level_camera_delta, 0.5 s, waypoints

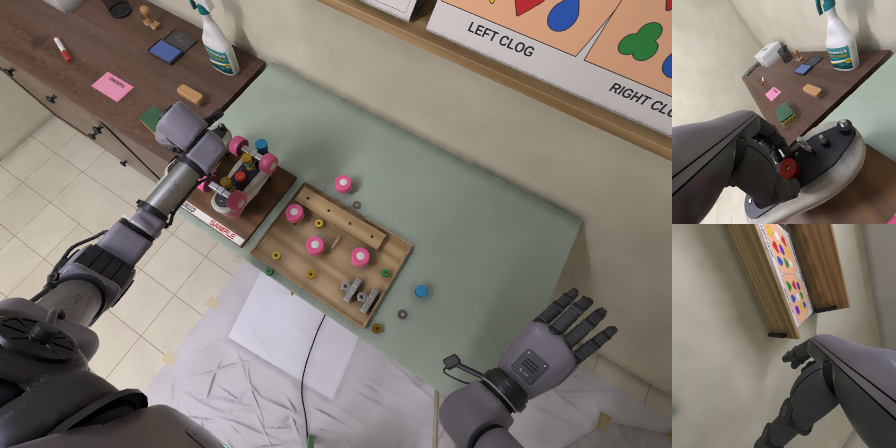R 369 570 44, 82 44 37, 18 -80 57, 96, tips 15 -12 123, 26 105 124, 5 106 125, -16 106 122, -40 102 103. L -372 731 495, 0 100 0, 74 0 -67, 32, tips 15 -23 124, 23 -70 125, 5 -70 125, -11 -40 66, -27 -38 59. Base. Head 33 69. Camera 869, 0 93 36, 100 0 0

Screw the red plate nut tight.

R499501500m500500500r500500500 L500500500500500500493t500499500i500499500m500509500r500500500l500500499 B500500500 E499500
